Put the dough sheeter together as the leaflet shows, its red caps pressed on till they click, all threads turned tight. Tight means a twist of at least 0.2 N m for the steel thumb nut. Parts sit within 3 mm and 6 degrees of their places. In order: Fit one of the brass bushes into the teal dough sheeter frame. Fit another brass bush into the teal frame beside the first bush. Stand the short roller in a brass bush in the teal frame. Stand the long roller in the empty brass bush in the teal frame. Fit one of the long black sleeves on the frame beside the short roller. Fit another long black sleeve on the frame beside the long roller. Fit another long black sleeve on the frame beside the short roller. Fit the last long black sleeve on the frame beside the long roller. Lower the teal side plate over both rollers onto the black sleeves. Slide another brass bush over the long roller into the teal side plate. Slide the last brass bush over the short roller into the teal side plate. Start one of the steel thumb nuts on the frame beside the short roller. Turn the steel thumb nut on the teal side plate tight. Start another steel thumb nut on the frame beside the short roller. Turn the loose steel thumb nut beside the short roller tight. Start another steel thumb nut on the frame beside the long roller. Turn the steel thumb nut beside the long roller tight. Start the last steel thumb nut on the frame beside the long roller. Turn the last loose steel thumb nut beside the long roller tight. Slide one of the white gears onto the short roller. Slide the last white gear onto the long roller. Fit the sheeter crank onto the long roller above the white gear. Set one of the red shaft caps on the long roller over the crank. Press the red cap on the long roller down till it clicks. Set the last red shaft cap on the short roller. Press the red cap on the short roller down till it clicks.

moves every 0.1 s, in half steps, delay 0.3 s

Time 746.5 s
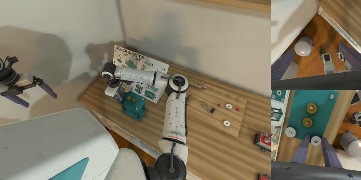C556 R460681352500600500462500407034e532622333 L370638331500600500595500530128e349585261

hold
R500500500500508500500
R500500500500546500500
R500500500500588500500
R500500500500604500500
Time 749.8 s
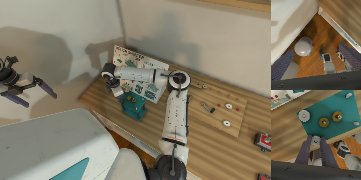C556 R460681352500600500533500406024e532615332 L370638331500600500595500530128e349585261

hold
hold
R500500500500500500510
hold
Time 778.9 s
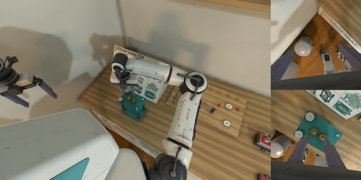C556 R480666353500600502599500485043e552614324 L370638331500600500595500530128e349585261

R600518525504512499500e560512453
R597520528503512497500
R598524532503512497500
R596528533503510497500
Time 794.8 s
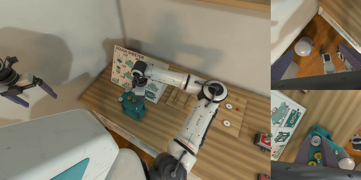C556 R494681352500600500483500401026e561616319 L370638331500600500595500530128e349585261

R500500500500500500508
hold
hold
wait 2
R500500500500494500500
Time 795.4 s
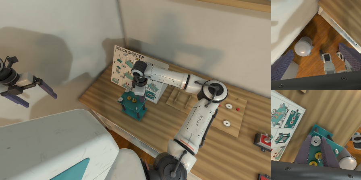C556 R494681352500600500482500402034e561616319 L370638331500600500595500530128e349585261

R500500500500458500500
R500500500500418500500
R500500500500402500500
R500500500500398500500
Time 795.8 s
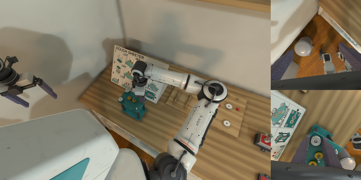C556 R494681352500600500496500400034e561616319 L370638331500600500595500530128e349585261

R500502500500398500500
R500500500500398500500e500500500
R500500500500398500500
R500500500500400500500
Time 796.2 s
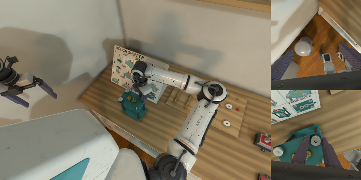C556 R494681352500600500560500420034e561618319 L370638331500600500595500530128e349585261

R500500500500400500500
R500500500500398500500
R500500500500398500500e500500500
R500500500500398500500
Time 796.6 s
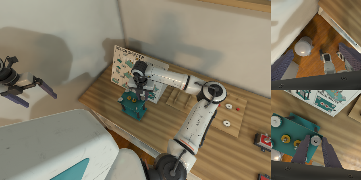C556 R494681352500600500600500495034e561619319 L370638331500600500595500530128e349585261

R499500501500398500500
R500500500500398500500
R500500500500400500500e501496499
R500500500500400500500
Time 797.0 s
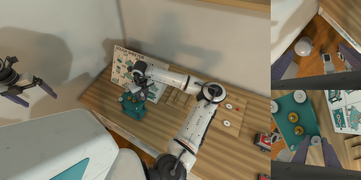C556 R494681352500600500574500567034e561620319 L370638331500600500595500530128e349585261

R500500500500398500500
R500500500500398500500
R500500500500398500500
R500500500500398500500
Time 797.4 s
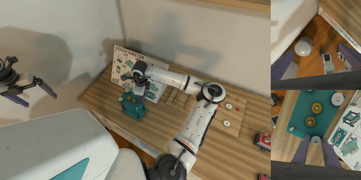C556 R494681352500600500516500599034e561619319 L370638331500600500595500530128e349585261

R500500500500400500500e500500500
R500500500500400500500
R500500500500398500500
R501502499501398499500
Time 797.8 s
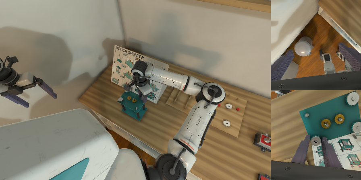C556 R494681352500600500441500581034e561621319 L370638331500600500595500530128e349585261

R501500501501398499500
R500500500499398499500e500496500
R500500500499400499500
R500500500500406500500
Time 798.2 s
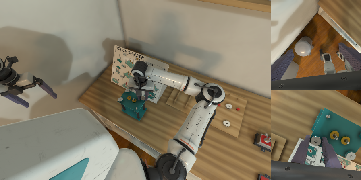C556 R494681352500600501401500516034e561622319 L370638331500600500595500530128e349585261

R500500500500442500500
R500500500500480500500
hold
hold
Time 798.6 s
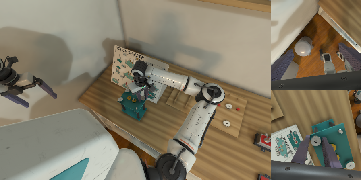C556 R494681352500600500415500447034e561622319 L370638331500600500595500530128e349585261

R500500500500502500466
hold
hold
hold
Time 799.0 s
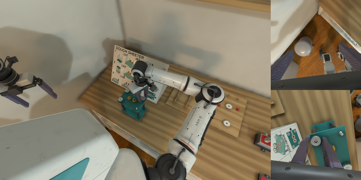C556 R494681352500600500417500444034e561622319 L370638331500600500595500530128e349585261

hold
hold
R500500500500508500500
R500500500500546500500
R500500500500586500500
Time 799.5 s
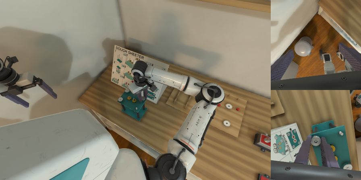C556 R494681352500600500417500444026e561622319 L370638331500600500595500530128e349585261

R500500500500604500500e501494499
R500500500500608500500
R500500500500610500500
R500500500500610500500
